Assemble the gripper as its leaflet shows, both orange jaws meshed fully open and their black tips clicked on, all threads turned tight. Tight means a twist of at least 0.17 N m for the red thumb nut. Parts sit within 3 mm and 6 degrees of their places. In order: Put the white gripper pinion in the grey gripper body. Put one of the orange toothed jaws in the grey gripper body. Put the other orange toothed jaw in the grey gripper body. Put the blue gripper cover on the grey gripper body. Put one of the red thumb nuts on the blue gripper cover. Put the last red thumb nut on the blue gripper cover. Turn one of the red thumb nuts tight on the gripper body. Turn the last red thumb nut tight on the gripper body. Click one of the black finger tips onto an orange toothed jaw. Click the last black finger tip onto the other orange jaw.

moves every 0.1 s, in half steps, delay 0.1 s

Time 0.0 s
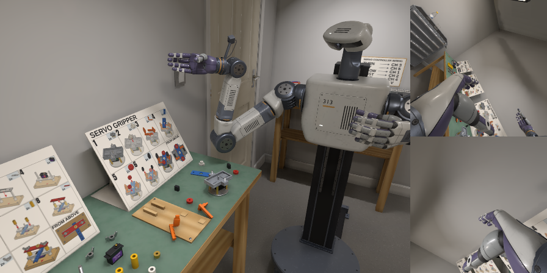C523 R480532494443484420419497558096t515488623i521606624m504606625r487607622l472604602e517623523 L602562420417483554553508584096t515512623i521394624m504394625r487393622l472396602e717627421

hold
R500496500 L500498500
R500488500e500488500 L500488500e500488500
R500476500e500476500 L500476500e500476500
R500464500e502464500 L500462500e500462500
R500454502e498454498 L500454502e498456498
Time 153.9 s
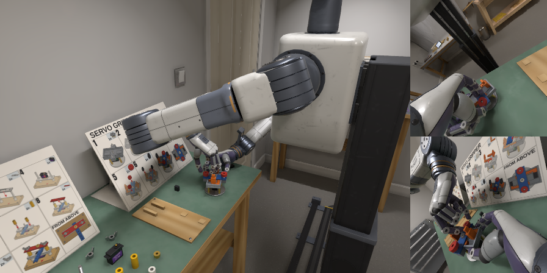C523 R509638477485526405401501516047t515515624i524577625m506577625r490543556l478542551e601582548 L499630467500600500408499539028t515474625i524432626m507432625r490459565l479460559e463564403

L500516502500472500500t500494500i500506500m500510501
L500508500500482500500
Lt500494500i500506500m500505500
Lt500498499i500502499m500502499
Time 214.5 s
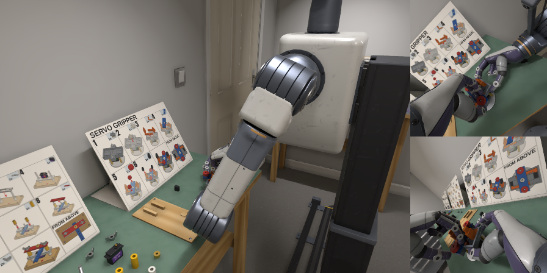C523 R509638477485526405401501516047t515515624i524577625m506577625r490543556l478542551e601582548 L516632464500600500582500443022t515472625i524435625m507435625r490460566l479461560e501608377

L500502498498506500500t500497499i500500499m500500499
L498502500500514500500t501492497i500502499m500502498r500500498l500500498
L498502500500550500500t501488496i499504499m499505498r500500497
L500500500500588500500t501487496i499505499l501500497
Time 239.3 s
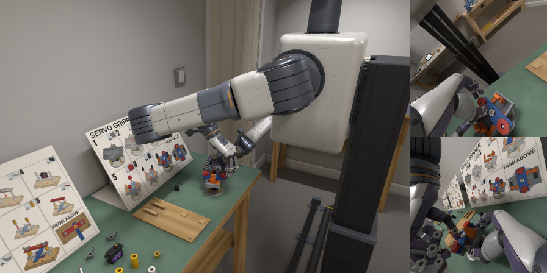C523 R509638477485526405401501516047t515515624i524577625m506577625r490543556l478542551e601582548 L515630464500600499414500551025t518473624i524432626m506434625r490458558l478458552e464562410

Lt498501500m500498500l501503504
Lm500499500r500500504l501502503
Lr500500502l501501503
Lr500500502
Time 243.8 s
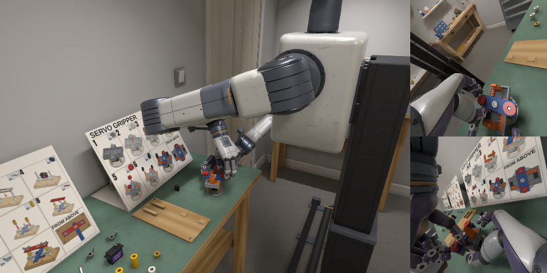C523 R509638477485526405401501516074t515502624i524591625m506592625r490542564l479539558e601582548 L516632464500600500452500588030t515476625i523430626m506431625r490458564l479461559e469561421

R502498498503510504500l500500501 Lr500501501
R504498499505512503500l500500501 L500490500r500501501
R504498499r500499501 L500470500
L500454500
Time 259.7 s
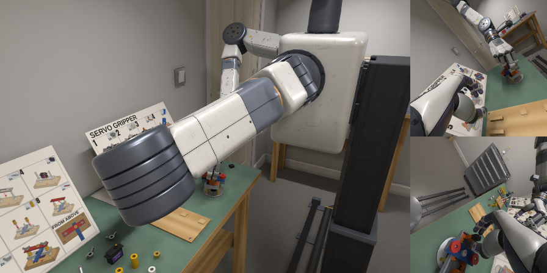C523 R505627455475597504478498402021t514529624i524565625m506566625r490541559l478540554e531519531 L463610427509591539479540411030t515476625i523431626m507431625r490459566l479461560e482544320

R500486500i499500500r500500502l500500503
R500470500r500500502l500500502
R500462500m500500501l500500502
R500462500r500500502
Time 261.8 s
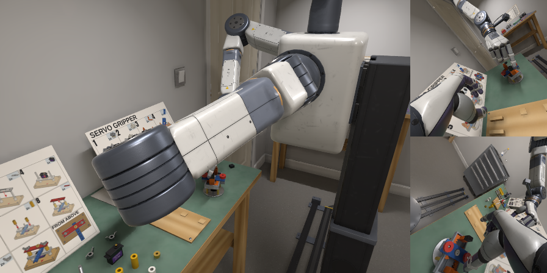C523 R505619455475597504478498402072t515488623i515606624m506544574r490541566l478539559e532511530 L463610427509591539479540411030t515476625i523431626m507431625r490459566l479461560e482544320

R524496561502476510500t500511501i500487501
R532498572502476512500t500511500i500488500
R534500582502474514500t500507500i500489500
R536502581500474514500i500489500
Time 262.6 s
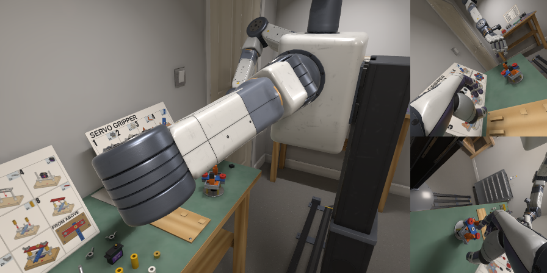C523 R515619480459591495510499400037t515507625i515575626m506544574r490541566l478539559e561515554 L463610427509591539479540411030t515476625i523431626m507431625r490459566l479461560e482544320

R537522589497474521500t500509500e654584545
R534526582497474521500t500509500e642586525 Le500502500
R534534580496476523500t500503499i500495499e623582508
R531540576496476523500t500510498i501487497m500500498r500500498l501500498e593564499
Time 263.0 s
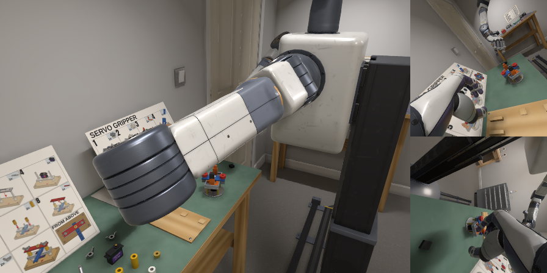C523 R522622497448584485527499404023t515519625i516570626m506544574r490541566l478539559e590531564 L464610428509592539479540411030t515476625i523431626m507431625r490459566l479461560e482544320

R527550564492476524500t500503499i500498499m500499500r500500501l501500500e556552495
R518558550492476526500t500509499i500495499m500500499r500500499l500500499
R511558529492480524500t500499501i499508502m500500501r500500501l500500501
R504552513493484517500i499506501l500500501
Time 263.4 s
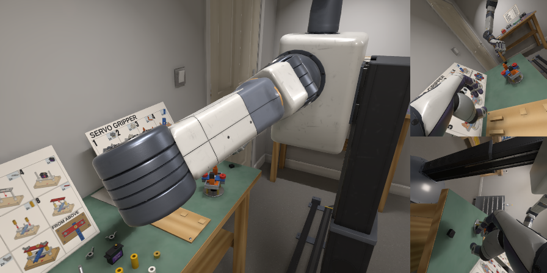C523 R527631509438574472542501409013t515526624i516564624m506543573r490540565l479539559e604542563 L464610427509591539479540411030t515476625i523431626m507431625r490459566l479461560e482544320

R501534504496490511500m500500501
hold
hold
hold
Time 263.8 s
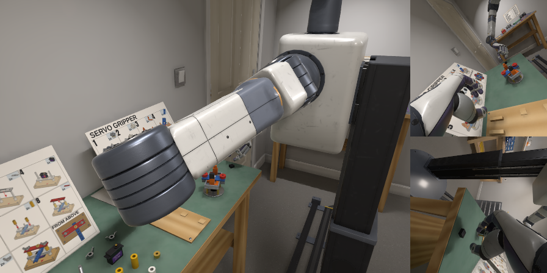C523 R528638511435567465549502413017t515524625i515569625m506543574r490541566l479539559e602548562 L463610427509592539479540411030t515476625i523431626m507431625r490459566l479461560e482544320

hold
R502516500500500498500
R502532498
R502540498500500498500
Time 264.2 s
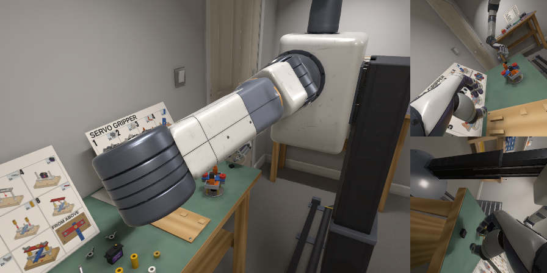C523 R528640511435567465549502413017t515524625i515569625m506543574r490541566l479539559e602548562 L463610427509591539479540411030t515476625i523431626m507431625r490459566l479461560e482544320

R500538498502502498500
R502532500
R502524500
hold
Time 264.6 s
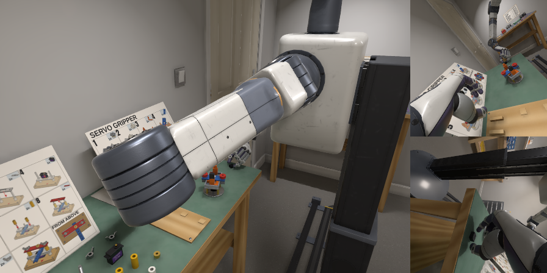C523 R528647511436568466548501412017t515524625i515569625m506543574r490541566l479539560e599552562 L463610427509592539479540411030t515476625i523431626m507431625r490459566l479461560e482544320

R500504500
hold
Rt500506500i500496500
hold
Rt500506500i500496500
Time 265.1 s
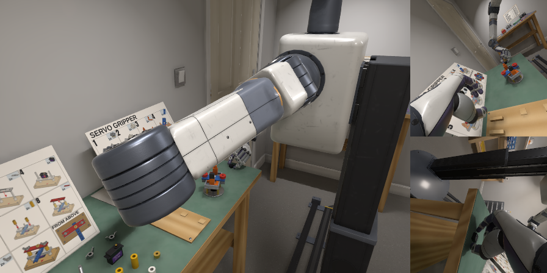C523 R528648510436568466548502412014t515527625i515568625m506543574r490541566l479539560e599553561 L463610427509591539479540411030t515476625i523431626m507431625r490459566l479461560e482544320

Rt500505500i500496500
Rt500505500i500496500
Rt500505500i500496500
Rt500501500i500499500
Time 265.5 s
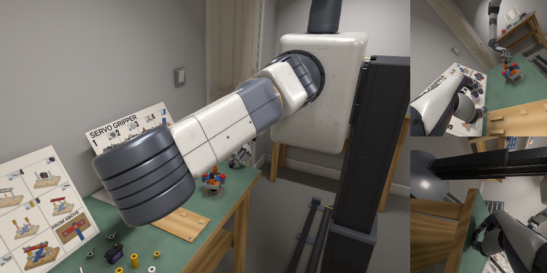C523 R528648510436568466548502412005t515533625i515564626m506543574r490541566l479539560e599553561 L463610427509591539479540411030t515476625i523431626m507431625r490459566l479461560e482544320

Rt500505498i501494498l500500499
Rt501511496i502489496m500500497r500500497l500500497
Rt501515495i502486496
Rm500500497r500500497l501501497
Rm500500497r500500497l501501498
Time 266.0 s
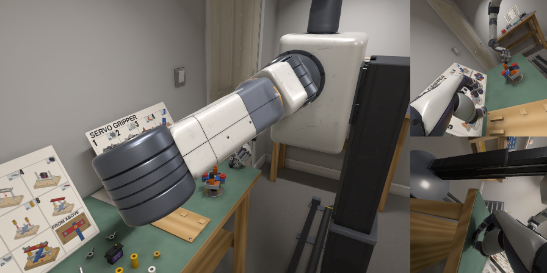C523 R528648510436568466548502412004t515534624i516562625m506544572r490540563l479539557e599553561 L463610427509591539479540411030t515476625i523431626m507431625r490459566l479461560e482544320

R500498500m500500497l501501498
R500494500m500500497r500500497l500500498
R500488500
R500478500m500500497r500501497l500500498
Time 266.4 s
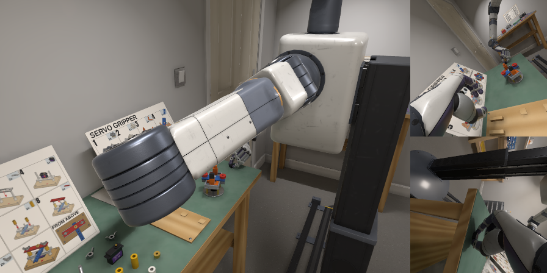C523 R528647510436568466548502412004t515534624i516562625m506544568r490541560l479540554e599553561 L463610427509591539479540411030t515476625i523431626m507431625r490459566l479461560e482544320

R500468500
R500460500
R500464500m500500497r499501498l500501498
hold
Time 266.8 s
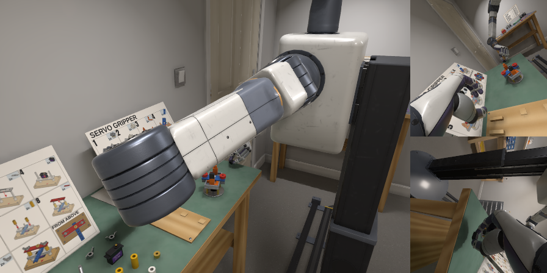C523 R528642511436568466548502412004t515534624i516562625m506544566r491541558l479540553e601550562 L463610427509591539479540411030t515476625i523431626m507431625r490459566l479461560e482544320

hold
R500500500t502513496m500501499r500501499l500501500
hold
R500498498500498498500
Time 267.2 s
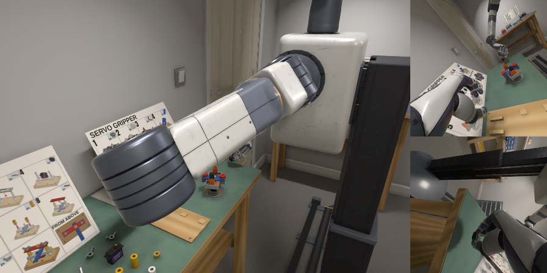C523 R528639510436568466548502412004t515534624i516562625m507544563r490542556l478542551e602548562 L463610427509591539479540411030t515476625i523431626m507431625r490459566l479461560e482544320

R498494498504496489500
R496490499511492478500
R489486498517488471500
R489488496519486466500
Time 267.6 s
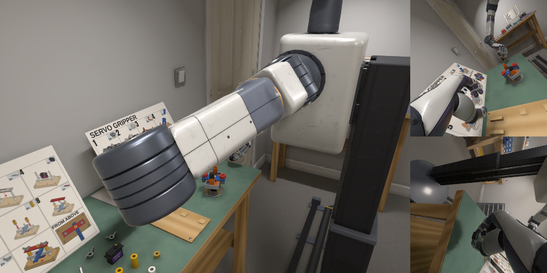C523 R528638510444575467551500414004t515534624i516562625m507545562r490543556l478542551e599546563 L464610427509592539479540411030t515476625i523431626m507431625r490459566l479461560e482544320

R487490494521488466500e431474499
R487494492521488468500e424478494
R487494492523488468500e423484490
R485496492523486468500e423490487
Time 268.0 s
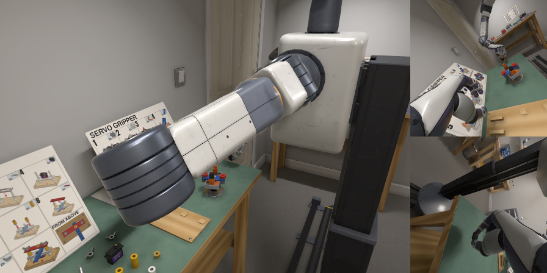C523 R527637509465590474559500419004t515534624i516562625m507545562r490543556l478542551e586541563 L463610427509591539479540411030t515476625i523431626m507431625r490459566l479461560e482544320

R482496491523488468500e420496481
R482498489523488470500
R482498489526488471500
R482500489526486471500e411496464
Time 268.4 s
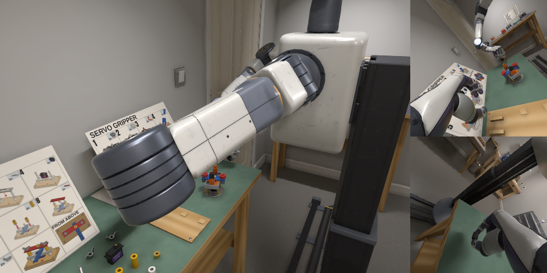C523 R524636508487598487566499424004t515534624i516562625m507545562r490543556l478542551e570539560 L463610427509592539479540411030t515476625i523431626m507431625r490459566l479461560e482544320

R482500487526488471500e421506463
R482502487526488471500e424512458
R484504488528488471500e423508452
R486506488528488471500
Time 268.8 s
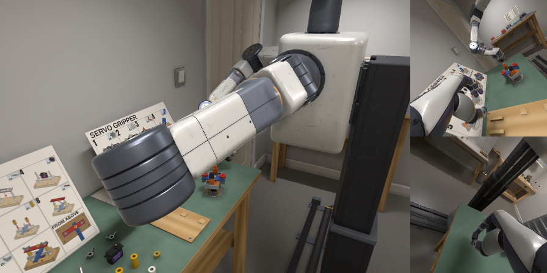C523 R522637506507600504571498430004t515534624i516562625m507545562r490543556l478542551e554540552 L463610427509592539479540411030t515476625i523431626m507431625r490459566l479461560e482544320

R486506488528488473500e430516445
R488506488528488475500e440526447
R488508488528486475500e444530442
R490510489528486475500e450536441
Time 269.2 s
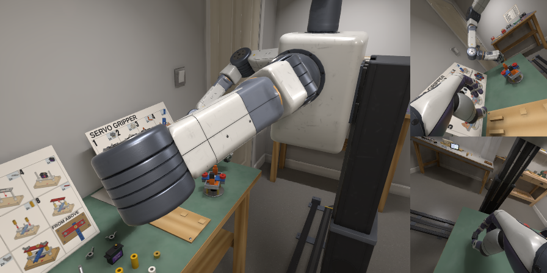C523 R520638505524594524577497436004t515534624i516562625m507545562r490543556l478542551e540543542 L463611427509592539479540411030t515476625i523431626m507431625r490459566l479461560e482544320

R488508492531486477500e456540441
R492510491531488477500e464548441
R492510491531488477500e470550440
R495514493531488479500
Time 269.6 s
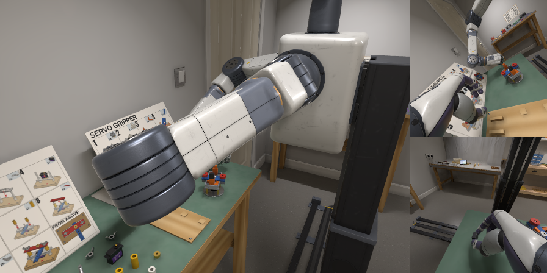C523 R518639504536582544581496442004t515534624i516562625m507545562r490543556l478542551e531551530 L463610427509592539479540411030t515476625i523431626m507431625r490459566l479461560e482544320

R497520494522490486500
R500524498511494494500
R500520500504498497500
R500510500502500500500
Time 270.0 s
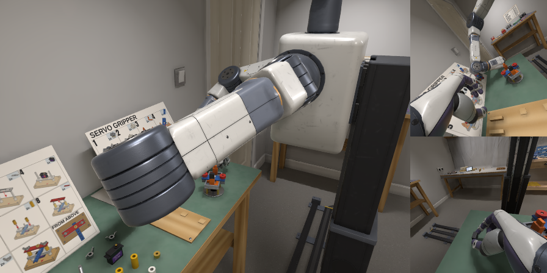C523 R518643504540573556584496446004t515534624i516562625m507545562r490543556l478542551e527558520 L463610427509591539479540411030t515476625i523431626m507431625r490459566l479461560e482544320

R500502500
hold
hold
R500500500500500498500
R500500500499500496500
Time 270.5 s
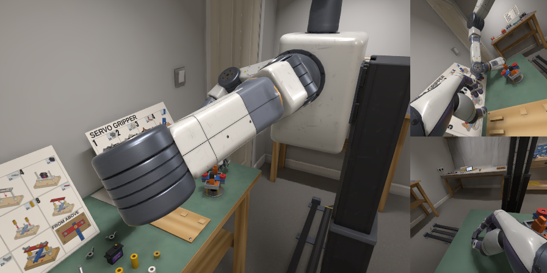C523 R518643504540572557584496446004t515534624i516562625m507545562r490543556l478542551e527559519 L463610427509591539479540411030t515476625i523431626m507431625r490459566l479461560e482544320

R500502500
R500504500
R500506500
R500508500
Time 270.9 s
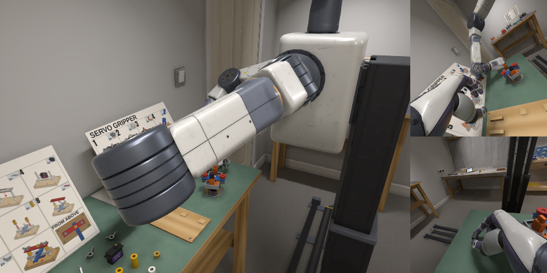C523 R518644504541572556584494446004t515534624i516562625m507545562r490543556l478542551e527560519 L463610427509591539479540411030t515476625i523431626m506431625r490459566l479461560e482544320

R500510500
R500512500
R500514500
R500514500t501510497i501490497
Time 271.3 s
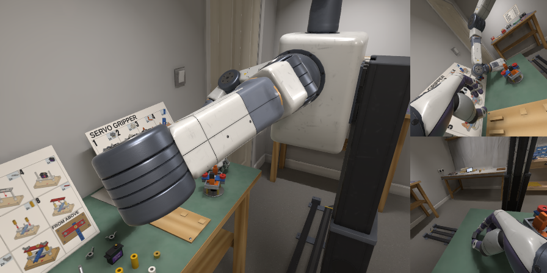C523 R518646504541572556584494446004t515534624i516562625m507545562r490543556l478542551e527561518 L463610427509592539479540411030t515476625i523431626m507431625r490459566l479461560e482544320

Rt500503499i500497499
Rt500499500i500501500
Rt500497500i500503500
Rt500495500i500505500
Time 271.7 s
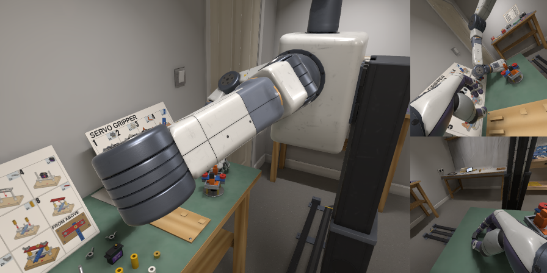C523 R518647504541572556584494446006t515533624i515564626m507545563r490543556l478542551e527563517 L463610427509591539479540411030t515476625i523431626m507431625r490459566l479461560e482544320

Rt500493500i500505500m500499505r500500503l501498503
Rt500495500i500502500m500499504r500499504l500499503
Rt500498500m500500506r500498507l500499504
R500498500m500501505r500499504l500499502
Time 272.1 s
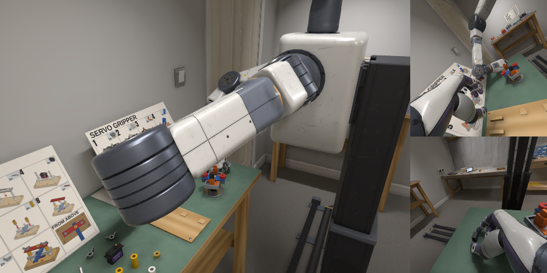C523 R518647504541572556584494446014t515526624i515568625m507544566r490542559l478541554e527563517 L463610427509591539479540411030t515476625i523431626m507431625r490459566l479461560e482544320

R500482500m500500504r500501504l501498504
R500464500r500500502l501499504
R500450500m500500502r500500502l501499503
R502452500m500500502l500500502
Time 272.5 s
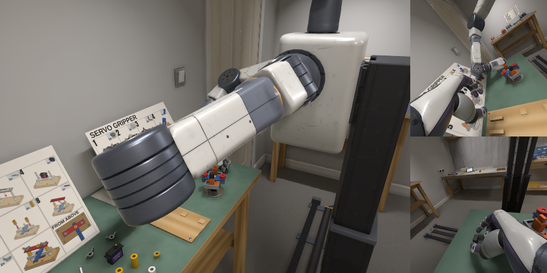C523 R518643504541572556584495446014t515526624i515568625m507544571r490541564l479539558e527560519 L463610427509591539479540411030t515476625i523431626m507431625r490459566l479461560e482544320

R500468500m500500502r500499501
Rm500500502r500499501
R500498500r500499501
hold
hold
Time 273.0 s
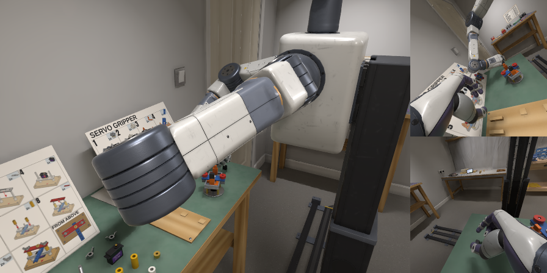C523 R518637504541572556584494446014t515526624i515568625m507544574r490540566l478539560e527556522 L463610427509591539479540411030t515476625i523431626m506431625r490459566l479461560e482544320

Rt500499500i500502500m499500501
Rt500491502i500511502m499501511
Rt499477502i501523502m498513534
Rt500468499i504530499m498543547
Rt500471497i508526497m499557537
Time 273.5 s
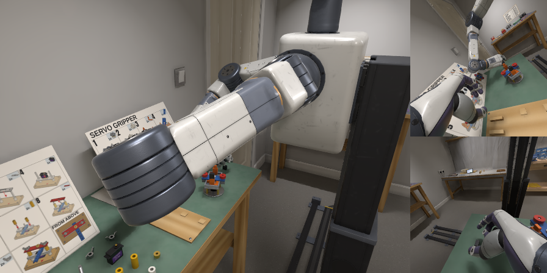C523 R518637504541572556584494446041t515511627i516585628m505549599r490540566l479539560e527556522 L463610427509591539479540411030t515476625i523431626m507431625r490459566l479461560e482544320

Rm502543516
Rm502524501
Rm502510499
hold
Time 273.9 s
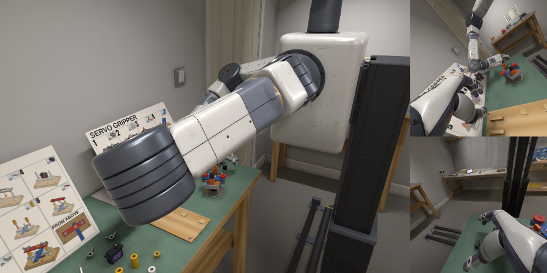C523 R518637504541572556584494446096t515488623i523606624m506603625r490540566l479539560e527556522 L463610427509591539479540411030t515476625i523431626m507431625r490459566l479461560e482544320

hold
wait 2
R500498502491512508500t500516501i500485501m500487500
R501498504482522513500
R501496508477528518500t500514500i500488500m500488500
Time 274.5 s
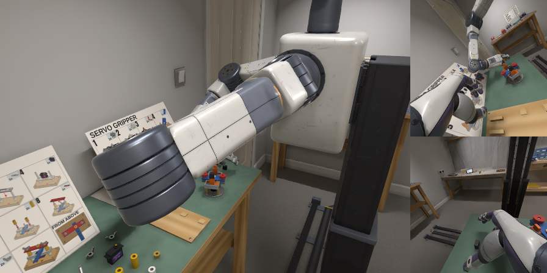C523 R518637503541573554583495445095t515492624i523601625m507603625r490540566l479539560e527555523 L463610427509591539479540411030t515476625i523431626m506431625r490459566l479461560e482544320

R501496508477528520500t500512500i500490500m500488500
R501494506479528520500t500514500i500488500m500488500
R501496504481528519500t500515500i500488500m500488500
R503496504483528521500t500511500i500488500m500488500
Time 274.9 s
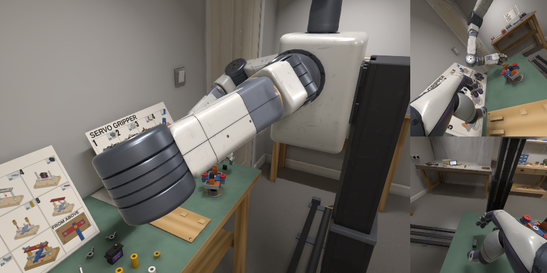C523 R518637504539585535572495430058t515511624i523583626m507585625r490540566l479539560e535552534 L463610428509591539479540411030t515476625i523431626m507431625r490459566l479461560e482544320

R503496504485528521500t500509500i500488500m500488500
R503496506485528521500t500508500i500495500m500488500
R503498506487528520500t500502500i500494500m500495500
R503498504487528520500t500503500m500496500
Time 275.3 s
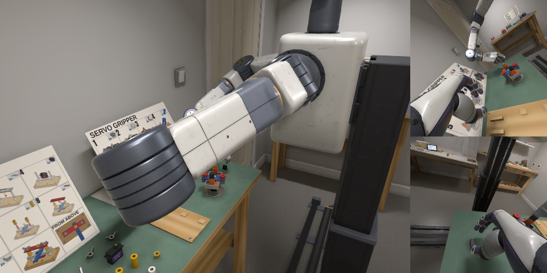C523 R518636504532593518558496419030t515524624i523570626m507570625r490540566l479539560e545550544 L463610427509591539479540411030t515476625i523431626m506431625r490459566l479461560e482544320

R504498501489528520500t500502499i500496499
R504498501491528520500t500502500i500499500
R505498503493528519500t500504499i500498499m500498499l500500499
R505498503493528519500t500498500i500501500m499500500l501500500
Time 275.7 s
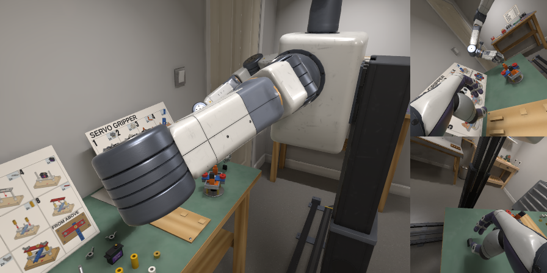C523 R518636504521598507542497409024t515527624i523566625m507566625r490540566l479539560e557549552 L463610427509591539479540411030t515476625i523431626m507431625r490459566l479461560e482544320

R505498503493528519500t500499500
R504498501495526519500m500501501
R504498501497528519500
R502496502497528519500
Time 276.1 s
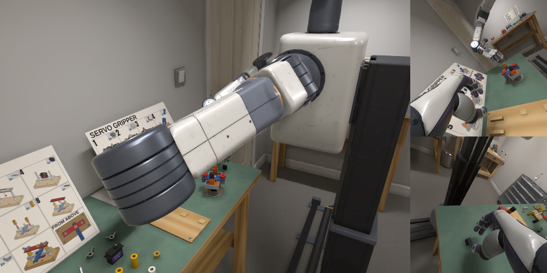C523 R519636504509600500524498403024t515527624i523566625m506566625r490540566l479539560e568549557 L463610427509591539479540411030t515476625i523431626m507431625r490459566l479461560e482544320

R502496502497528517500
R502498502499526516500
R504500499500528514500
R504498499500528514500
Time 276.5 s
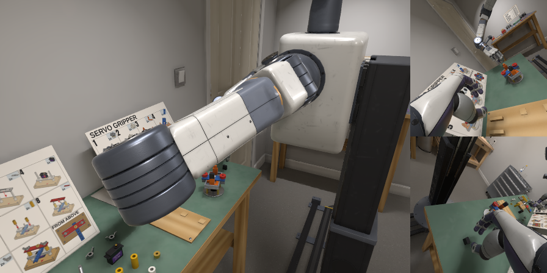C523 R519635505496600498506498400025t515527624i523567625m506567626r490540566l479539560e579548561 L463610427509591539479540411030t515476625i523431626m507431625r490459566l479461560e482544320

R504498499500528514500
R504498499502528514500
R504500499504528512500e529488505
R502498500504526512500
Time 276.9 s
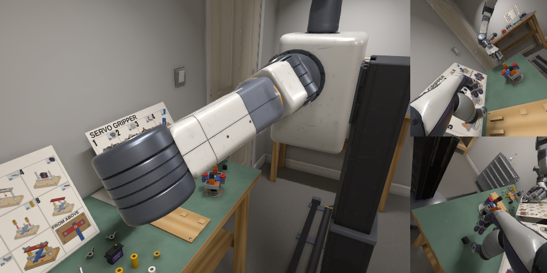C523 R519635505487599501486499401025t515527624i523567625m506567626r490540566l479539560e587547562 L463610427509591539479540411030t515476625i523431626m507431625r490459566l479461560e482544320

R502498500502526510500
R502498500502528510500
R504498499504528510500
R502498500503528508500
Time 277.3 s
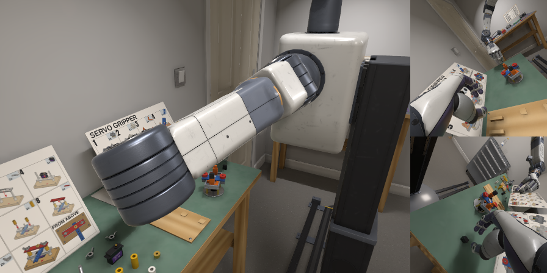C523 R519635505481598506468500405025t515527624i523567625m506567626r490540566l479539560e592545563 L463610427509591539479540411030t515476625i523431626m507431625r490459566l479461560e482544320

R502500500503526506500
R502508498503524506500
R500514498503518506500
R500514500502512502500
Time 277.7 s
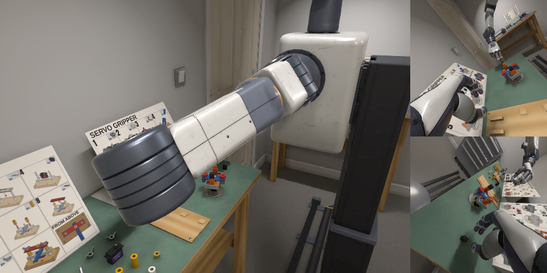C523 R519635505478597512452500412025t515527624i523567625m506567626r490540566l479539560e596546563 L463610427509591539479540411030t515476625i523431626m507431625r490459566l479461560e482544320

hold
hold
hold
R500514500
